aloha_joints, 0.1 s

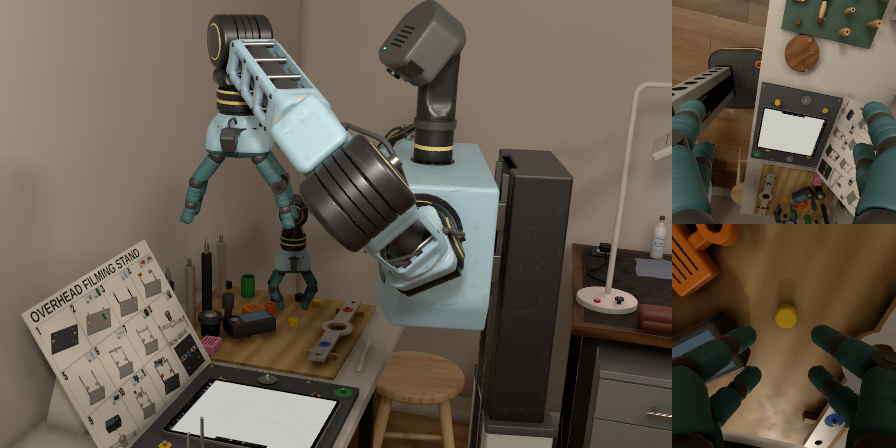R joints 85 96 -117 100 -96 59 -3, 325 -516 78, -1 -1 -100, -99 -15 1, 39, tips 18 -28 131, 19 28 131, -19 28 131, -19 -27 131. L joints 153 61 -107 116 -45 111 59, 312 234 513, 0 0 -100, 100 0 0, 112, tips 19 66 131, 19 -66 131, -19 -66 131, -19 66 131. Torso joints 743. Base. Camera 124 1261 820, 6 -95 -29, -100 -7 4
[2.666, 1.062, -1.873, 2.023, -0.794, 1.932, 1.028, 1.00, 0.019, 0.066, 0.131, 0.019, -0.066, 0.131, -0.019, -0.066, 0.131, -0.019, 0.066, 0.131, 1.486, 1.678, -2.038, 1.751, -1.677, 1.033, -0.046, 0.35, 0.018, -0.028, 0.131, 0.019, 0.028, 0.131, -0.019, 0.028, 0.131, -0.019, -0.027, 0.131, 0.743, 0.000, 0.000, 0.000]

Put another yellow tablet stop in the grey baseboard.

[2.666, 1.063, -1.873, 2.023, -0.794, 1.932, 1.027, 1.00, 0.019, 0.066, 0.131, 0.019, -0.066, 0.131, -0.019, -0.066, 0.131, -0.019, 0.066, 0.131, 1.485, 1.677, -2.038, 1.750, -1.676, 1.033, -0.054, 0.36, 0.018, -0.028, 0.131, 0.019, 0.028, 0.131, -0.019, 0.027, 0.131, -0.019, -0.027, 0.131, 0.743, 0.000, 0.000, 0.000]
